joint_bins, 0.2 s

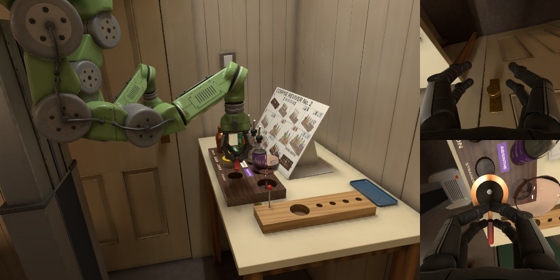R joints -26 -5 62 53 55 -142 95, 481 -5 153, 0 -1 -100, 97 -24 1, 0, tips 18 -5 143, 18 5 142, -18 12 146, -18 -11 145. L joints 54 -40 37 124 122 137 58, 212 425 151, 6 25 -97, -97 22 0, 65, tips 18 40 147, 18 -41 147, -18 -40 147, -18 40 147. Torso joints 828. Base. Camera 303 -791 529, 11 93 -36, 99 -15 -7

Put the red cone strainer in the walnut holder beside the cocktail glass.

115 145 98 128 111 152 90 0 128 117 134 128 142 137 128 142 137 128 114 138 128 128 128 128 128 128 128 131 128 128 128 128 128 128 128 128 128 128 128 128 128 128 128 128
